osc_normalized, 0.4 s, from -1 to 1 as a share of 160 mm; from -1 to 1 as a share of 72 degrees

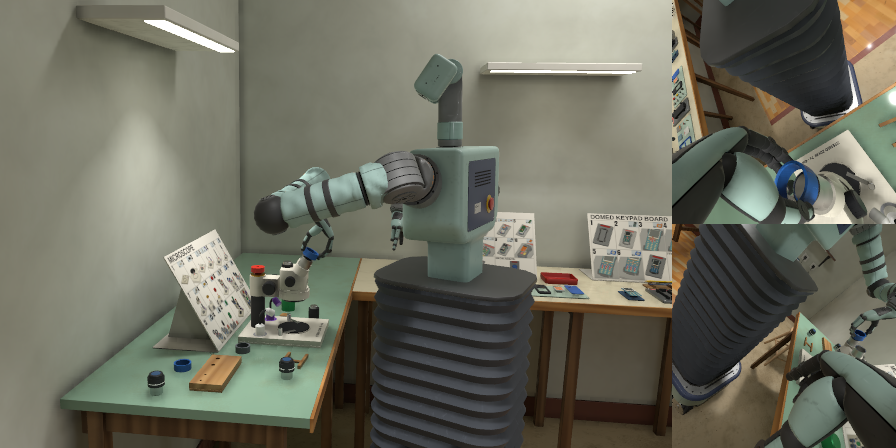R 305 -358 220, 0 0 -100, -17 99 0, 59, tips 12 -10 103, 12 88 104, 5 37 62. L 379 69 265, 45 23 -86, 63 61 49, 38, tips 13 -12 105, 20 -62 106, 5 -62 105. Base. Camera -496 1409 631, 50 -85 -17, -86 -51 2

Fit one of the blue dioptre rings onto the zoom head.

[0.000, 0.000, 0.000, 0.000, 0.000, 0.000, -0.48, 0.000, 0.000, 0.000, 0.000, 0.000, 0.000, 0.000, 0.000, 0.000, 0.018, 0.016, -0.047, 0.002, -0.003, 0.000, 0.44, 0.000, 0.000, 0.000, 0.000, 0.000, 0.000, 0.000, 0.000, 0.000, 0.000, 0.000, 0.000]
